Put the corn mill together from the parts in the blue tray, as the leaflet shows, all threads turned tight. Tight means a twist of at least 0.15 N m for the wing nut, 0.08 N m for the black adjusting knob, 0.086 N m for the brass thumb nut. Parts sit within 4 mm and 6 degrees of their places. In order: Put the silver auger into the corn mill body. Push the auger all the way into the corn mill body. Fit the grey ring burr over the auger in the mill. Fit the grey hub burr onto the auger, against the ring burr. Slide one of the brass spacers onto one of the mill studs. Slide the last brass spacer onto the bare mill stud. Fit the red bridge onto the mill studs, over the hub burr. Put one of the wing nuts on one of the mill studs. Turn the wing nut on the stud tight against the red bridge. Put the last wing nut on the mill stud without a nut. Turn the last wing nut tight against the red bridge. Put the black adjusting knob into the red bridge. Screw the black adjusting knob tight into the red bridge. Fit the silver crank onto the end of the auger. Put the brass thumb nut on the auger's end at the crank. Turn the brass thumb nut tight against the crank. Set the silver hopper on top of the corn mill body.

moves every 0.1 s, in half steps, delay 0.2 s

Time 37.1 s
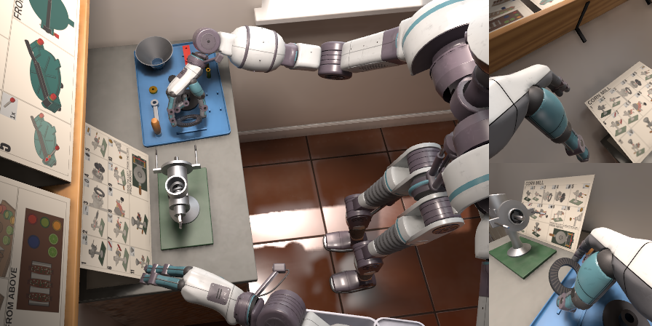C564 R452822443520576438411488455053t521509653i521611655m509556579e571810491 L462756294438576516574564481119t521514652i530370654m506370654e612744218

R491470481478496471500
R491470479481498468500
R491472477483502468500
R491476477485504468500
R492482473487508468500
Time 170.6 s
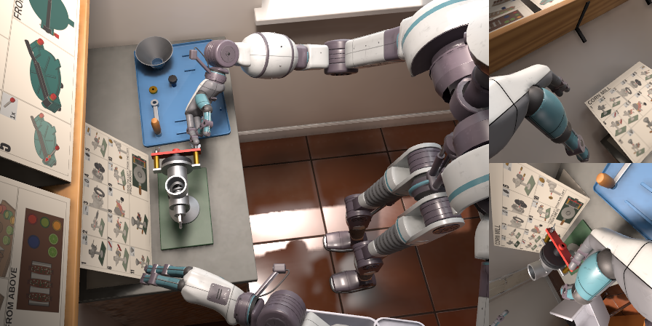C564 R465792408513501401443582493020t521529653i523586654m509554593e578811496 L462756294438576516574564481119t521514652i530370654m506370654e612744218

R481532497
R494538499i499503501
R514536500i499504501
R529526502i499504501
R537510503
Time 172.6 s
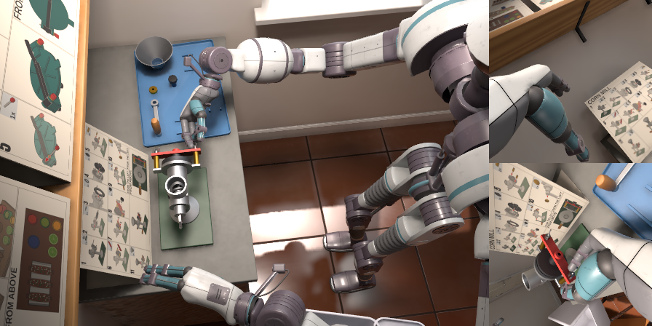C564 R464800407513500401443582493021t521529653i522587654m509555593e580813495 L462756294438577516574564481119t521514652i530370654m506370654e612744218

R527474504e515502508
R514468502
R496464499i500497499
R481468497i500496499
R469480496i500495499
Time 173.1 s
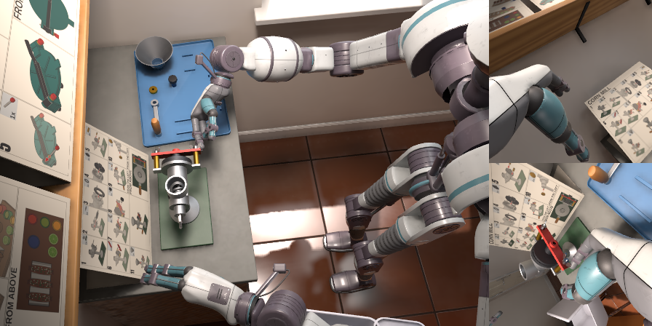C564 R470794408513501401443582493022t521529653i522590655m509555593e582813497 L462756294438576516574565481119t521514652i530370654m506370654e612744218

R463496495
R465512495i500498500
R473528496
R490538497i499502500
R506538499i499504501
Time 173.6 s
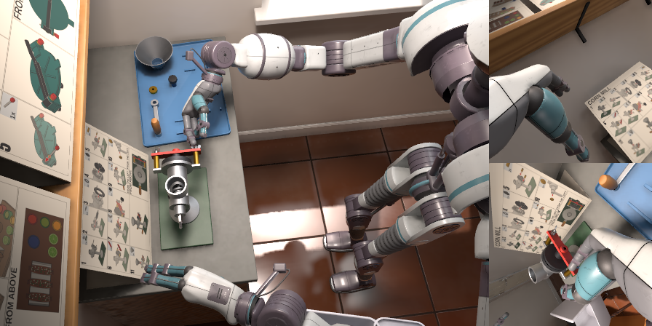C564 R463793407513501401444582493019t521529653i523583654m509555593e576811494 L462756294438576516574564481119t521514652i530370654m506370654e612744218

R522530501i499505501
R535520501i499505501
R539500502
R537484503
R523472503
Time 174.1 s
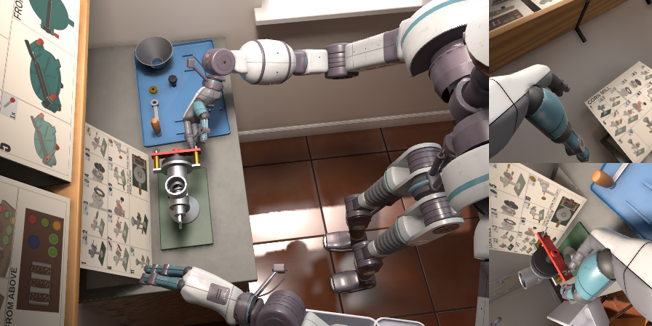C564 R467800407513501401443582493022t521529653i522589655m509555593e582814495 L462756294438576516574564481119t521514652i530370654m506370654e612744218

R508466503i500498499
R490464499i500497499
R477470497i500496499
R467486495i500496500
R463500495i500496500
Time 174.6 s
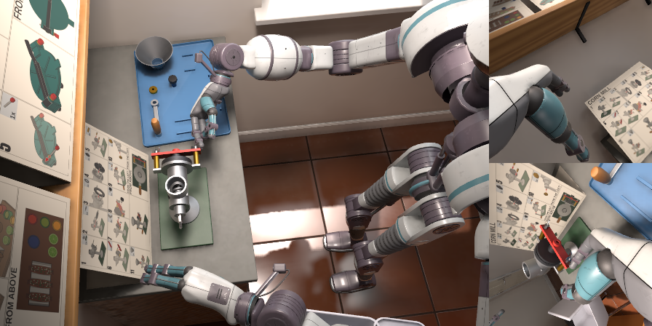C564 R468792408513501401444582493021t521529653i522588655m509555593e580812497 L462756294438576516574565481119t521514652i530370654m506370654e612744218

R469520494
R477530495i499501500
R493538497i499503500
R510536501i499504501
R527530502i499506501
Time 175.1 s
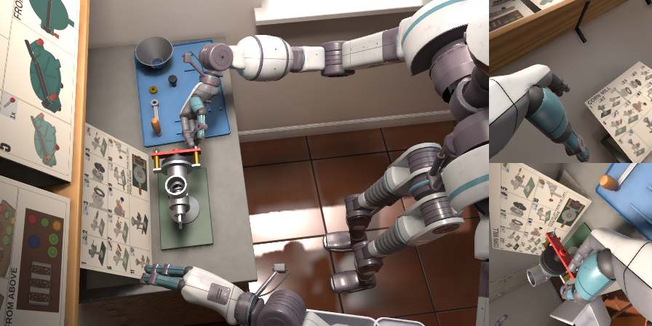C564 R462796407513500401443582493018t521529653i523581654m509555593e576812494 L462756294438576516574564481119t521514652i530370654m506370654e612744218

R539514502i499505501
R539494502i499503500
R533480503
R518470501i500499500
R504464501i500497499
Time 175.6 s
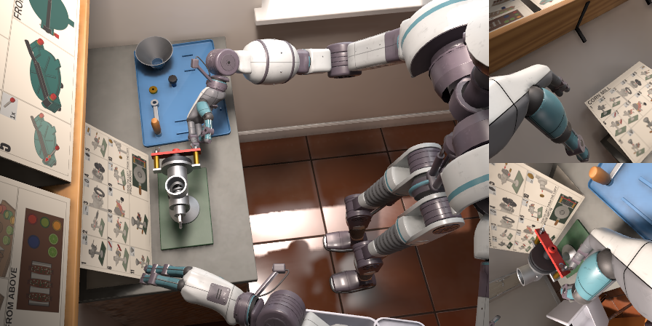C564 R469799407513501401443582493022t521529653i522590655m509555593e583813496 L462756294438576516574565481119t521514652i530370654m506370654e612744218

R486466498i500496499
R475474496i500495499
R469486496i500496500
R471500496
R479510495
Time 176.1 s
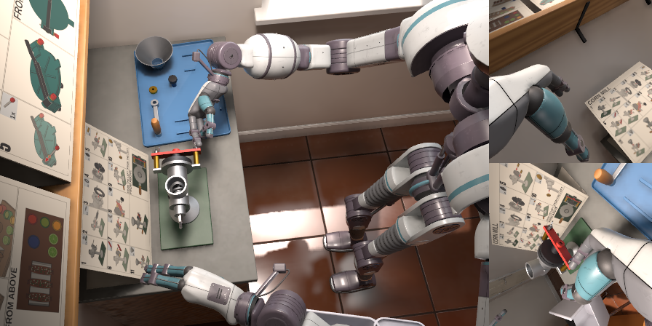C564 R466791407513501401444582493020t521529653i523585654m509555593e578811496 L462755294437576516574565481119t521514652i530370654m506370654e612744218

R485512496
R490510497i499503500
R492512499
Ri499506501
R498506498i498507501
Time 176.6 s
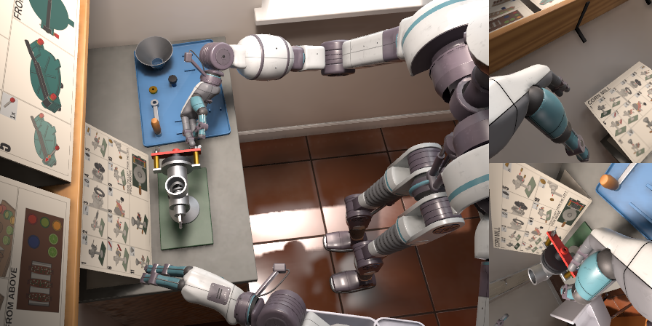C564 R463793407513501401443582493018t521529653i523581654m509555593e576811495 L462756294438576516574564481119t521514652i530370654m506370654e612744218

Ri498509501
Ri498509501
Ri498509501
R498510498i498509501
R496514499i498510501
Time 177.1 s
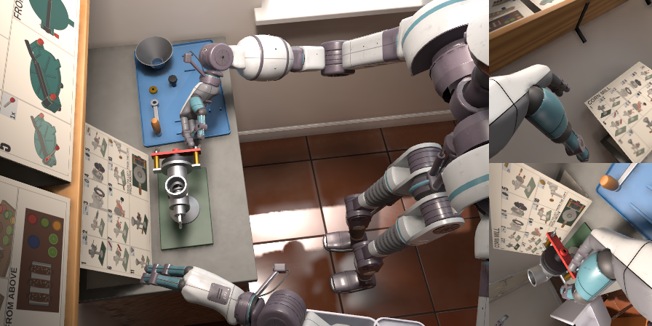C564 R463793407513501401443582493019t521529653i523583654m509555593e576811495 L462756294438576516574564481119t521514652i530370654m506370654e612744218

R496516499
R498518498i498511501
R500520498
R502520498i498512502
Ri497514502
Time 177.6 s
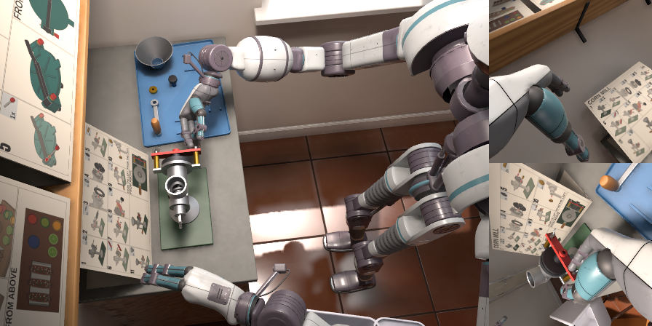C564 R462795407513500401443582493018t521529653i523582654m509555593e576811494 L463756294438576516574564481119t521514652i530370654m506370654e612744218

hold
Ri496517501
Ri496518501
R504514497i496519501
R504516497i495520501
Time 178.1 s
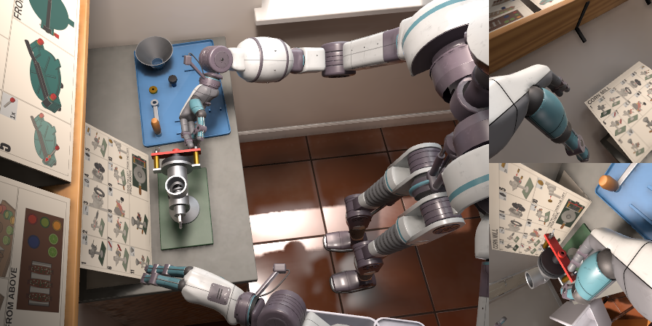C564 R462796407513500401442581493018t521529653i524581654m509555593e576812494 L462756294438577516574564481119t521514652i530370654m506370654e612744218

R506520499i495519501
R508518499i495517501
R510518501
Ri495515501
R508516499
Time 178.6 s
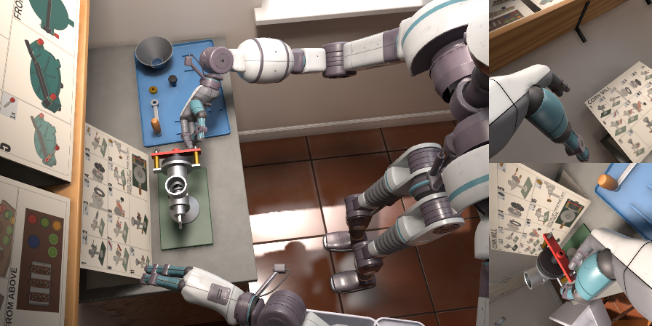C564 R462797407513500401442581493021t521529653i523588655m509555593e577812494 L462756294438576516574564481119t521514652i530370654m506370654e612744218

Ri495513500
Ri495513500
Rt500499500i495515500
R506514499t500495500i494519499
R504512499t500492500i493523498
R501510504501498496500t500490500i493528497
R497508510504498497500t500491500i493528497
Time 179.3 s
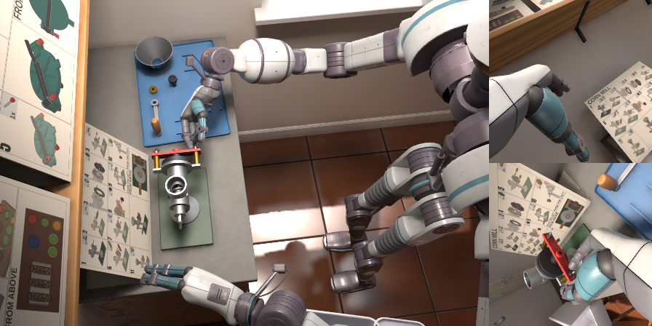C564 R462797407513500401442581493028t521525653i522592655m509555593e578812494 L462756294438576516574564481119t521514652i530370654m506370654e612744218

R490496526504496501500i498505499
R485492539507494507500i501488501
R482502555510490511500i502485502
R478508568514486514500i502490501
R472510575519484517500
